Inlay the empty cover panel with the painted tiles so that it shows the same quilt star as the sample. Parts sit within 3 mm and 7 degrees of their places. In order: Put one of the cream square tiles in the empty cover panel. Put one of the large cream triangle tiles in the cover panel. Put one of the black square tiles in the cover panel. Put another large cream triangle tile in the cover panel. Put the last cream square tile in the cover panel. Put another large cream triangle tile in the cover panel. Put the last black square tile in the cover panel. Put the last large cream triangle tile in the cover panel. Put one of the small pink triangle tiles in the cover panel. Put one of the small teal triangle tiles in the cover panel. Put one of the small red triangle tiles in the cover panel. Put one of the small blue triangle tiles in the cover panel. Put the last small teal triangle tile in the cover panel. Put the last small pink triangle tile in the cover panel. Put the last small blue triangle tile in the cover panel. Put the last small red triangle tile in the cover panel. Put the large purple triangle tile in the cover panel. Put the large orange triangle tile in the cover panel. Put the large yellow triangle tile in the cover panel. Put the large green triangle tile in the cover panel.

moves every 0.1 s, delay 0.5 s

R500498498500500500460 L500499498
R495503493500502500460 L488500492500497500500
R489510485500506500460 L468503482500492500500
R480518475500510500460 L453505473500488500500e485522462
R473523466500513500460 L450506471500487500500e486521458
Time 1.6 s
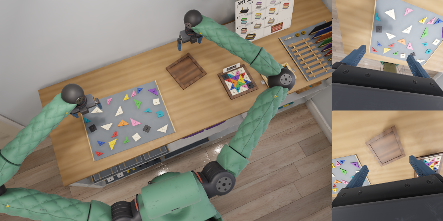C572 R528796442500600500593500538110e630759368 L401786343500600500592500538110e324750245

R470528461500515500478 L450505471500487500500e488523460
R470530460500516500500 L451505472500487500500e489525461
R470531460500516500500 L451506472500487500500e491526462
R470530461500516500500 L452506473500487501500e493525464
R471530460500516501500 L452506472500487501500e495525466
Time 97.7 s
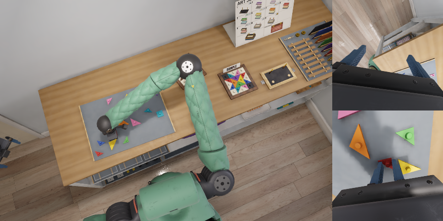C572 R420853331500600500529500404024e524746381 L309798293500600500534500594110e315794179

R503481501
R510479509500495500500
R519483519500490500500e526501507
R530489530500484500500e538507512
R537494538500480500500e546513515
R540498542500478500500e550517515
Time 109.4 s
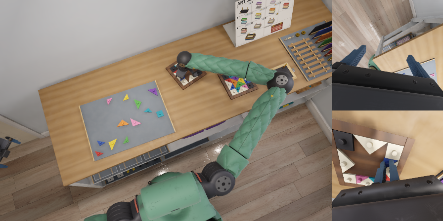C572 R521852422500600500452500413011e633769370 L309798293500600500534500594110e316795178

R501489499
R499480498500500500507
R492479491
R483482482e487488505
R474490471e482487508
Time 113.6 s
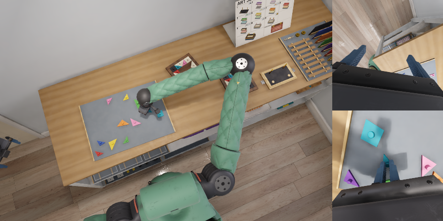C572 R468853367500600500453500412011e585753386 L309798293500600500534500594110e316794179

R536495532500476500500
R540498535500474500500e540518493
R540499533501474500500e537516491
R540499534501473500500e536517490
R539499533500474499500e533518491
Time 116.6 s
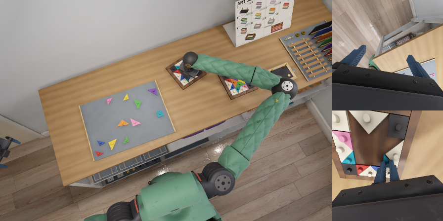C572 R530852421500600500582500443011e642778365 L309798294500600500534500594110e316795179

R501498500
R501489500e496494502
R499481499500500500507e495491502
R489478495500498500500e489489506
R476483491500496500500e480489513
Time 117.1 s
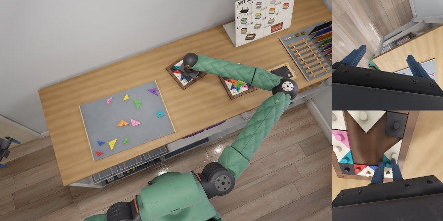C572 R530853420500600500582500443016e642778365 L309798293500600500534500594110e316795179

R460489487500494500500e467487521
R451495485500493500500e459487525
R446499483500492500500e455488526
R445499482500491501500e451490526
R445499482500491501500e449491525
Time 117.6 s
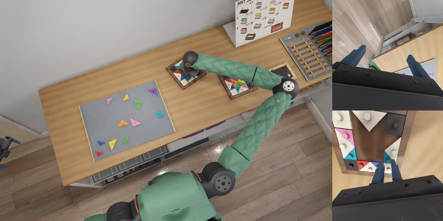C572 R527846419500600500583500445023e639774367 L309798293500600500534500594110e316795178

R447498483500492501500e448492523
R446499482500492501500e447492521
R446499482500492501500e445492519
R445499482500491500500
R445498483500491500500
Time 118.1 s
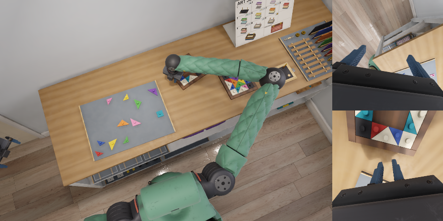C572 R500844411501600500590500457024e618767379 L309798294500600500534500594110e316795179

R446499483500492501500
R445498482500492501500e442500512
R446498482500492501500e440498509
R446498482500492501500e441501507
R447499483500491501500e441504505
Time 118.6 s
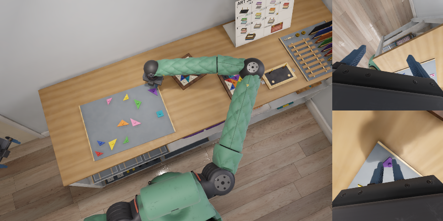C572 R471844403501600500596499471024e591763388 L309798293500600500534500594110e316795178

R447499483500491500500e439503502
R447498483501492500500
R446499482501492501500
R451499484500492501500
R458499486500493501500e452508496
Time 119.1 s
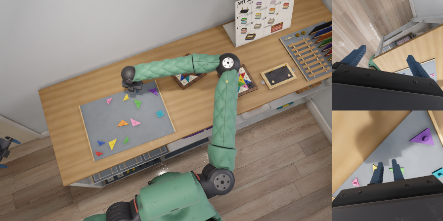C572 R442844394500600500599500485024e563762392 L309798293500600500534500594110e316795178

R470501490500496501500e463507496
R480505493500497501500e473508497
R491505497e483509499
hold
hold
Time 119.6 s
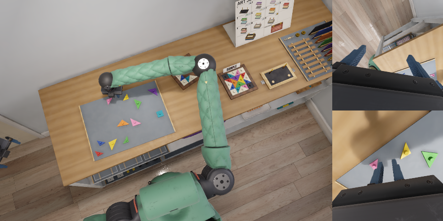C572 R417845387501600500600499499024e541763391 L309798293500600500534500594110e316795179

hold
hold
hold
R501508500
R501517500
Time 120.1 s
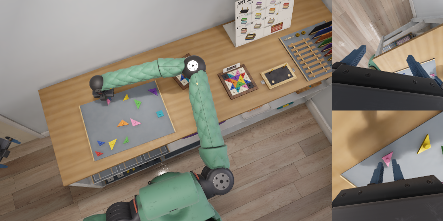C572 R407846384500600500600500504024e531765390 L309798294500600500534500594110e315794179

R501517499
R501507499
R501501499
hold
hold
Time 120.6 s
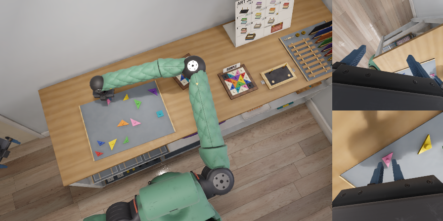C572 R407850384500600500600500504024e531767391 L309798293500600500534500594110e316794179

R501499500500500500476
hold
hold
hold
hold
hold
